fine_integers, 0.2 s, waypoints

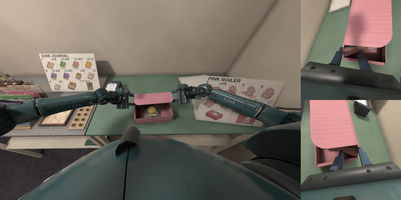R 504 -200 148, 45 62 -64, 85 -7 53, 43. L 516 18 145, 35 -66 -66, -86 6 -51, 43. Base. Head -9 50. Camera 105 -12 627, 63 -10 -77, -16 -99 0
50360,-19994,14791,-18346,-20822,-12950,4261,51585,1824,14479,16627,-21862,12181,4271,0,0,0,-1589,8767

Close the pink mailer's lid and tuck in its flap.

49183,-19989,13195,-18148,-21630,-14557,4233,50300,1665,12784,16106,-22555,13911,4219,2,0,-1,-1602,8765
